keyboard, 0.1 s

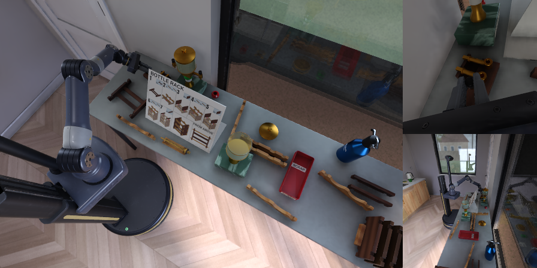R -356 1043 849, 79 62 -5, -6 0 -100, 15. Base. Camera 1934, -4 92 38, 100 4 0

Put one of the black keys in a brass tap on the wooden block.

> d1 s1 q4 x15
